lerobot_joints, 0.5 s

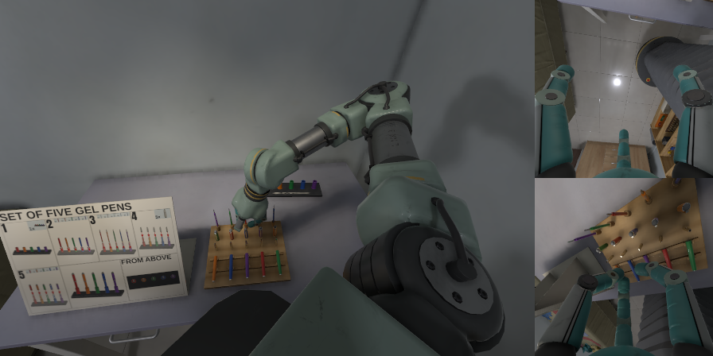R joints 104 66 -124 136 84 -69 -78, 395 -266 160, 27 15 -95, -96 14 -25, 13, tips 0 -8 147, 23 14 146, -8 4 147. L joints 109 58 -81 126 -115 131 -67, 359 268 369, 0 1 -100, 0 -100 -1, 142, tips 0 82 147, 71 -41 147, -71 -41 147. Torso joints 379. Base. Head -45 42. Camera 84 -59 670, 52 -52 -67, -71 -71 0
{"right_j1.pos": 104.2, "right_j2.pos": 65.6, "right_j3.pos": -123.6, "right_j4.pos": 136.1, "right_j5.pos": 83.5, "right_j6.pos": -68.6, "right_j7.pos": -77.9, "right_grip.pos": 9, "right_thumb_x.pos": 0.0, "right_thumb_y.pos": -8.3, "right_thumb_z.pos": 147.1, "right_index_x.pos": 22.7, "right_index_y.pos": 13.5, "right_index_z.pos": 146.5, "right_middle_x.pos": -7.6, "right_middle_y.pos": 4.4, "right_middle_z.pos": 146.9, "left_j1.pos": 108.9, "left_j2.pos": 58.3, "left_j3.pos": -80.7, "left_j4.pos": 126.1, "left_j5.pos": -114.8, "left_j6.pos": 131.4, "left_j7.pos": -66.7, "left_grip.pos": 100, "left_thumb_x.pos": 0.0, "left_thumb_y.pos": 82.0, "left_thumb_z.pos": 146.6, "left_index_x.pos": 71.1, "left_index_y.pos": -41.0, "left_index_z.pos": 146.5, "left_middle_x.pos": -71.1, "left_middle_y.pos": -41.0, "left_middle_z.pos": 146.5, "t1.pos": 378.9, "forward.pos": 0.0, "left.pos": 0.0, "turn_left.pos": 0.0, "pan.pos": -44.9, "tilt.pos": 42.1}

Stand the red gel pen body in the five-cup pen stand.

{"right_j1.pos": 93.3, "right_j2.pos": 58.7, "right_j3.pos": -124.1, "right_j4.pos": 134.4, "right_j5.pos": 90.3, "right_j6.pos": -79.0, "right_j7.pos": -68.8, "right_grip.pos": 9, "right_thumb_x.pos": 0.0, "right_thumb_y.pos": -8.5, "right_thumb_z.pos": 146.8, "right_index_x.pos": 22.6, "right_index_y.pos": 13.5, "right_index_z.pos": 146.5, "right_middle_x.pos": -7.4, "right_middle_y.pos": 4.3, "right_middle_z.pos": 146.6, "left_j1.pos": 109.2, "left_j2.pos": 58.2, "left_j3.pos": -80.5, "left_j4.pos": 125.9, "left_j5.pos": -114.7, "left_j6.pos": 131.9, "left_j7.pos": -67.0, "left_grip.pos": 100, "left_thumb_x.pos": 0.0, "left_thumb_y.pos": 82.0, "left_thumb_z.pos": 146.6, "left_index_x.pos": 71.1, "left_index_y.pos": -41.1, "left_index_z.pos": 146.5, "left_middle_x.pos": -71.1, "left_middle_y.pos": -41.0, "left_middle_z.pos": 146.5, "t1.pos": 376.2, "forward.pos": 0.0, "left.pos": 0.0, "turn_left.pos": 0.0, "pan.pos": -44.8, "tilt.pos": 42.1}
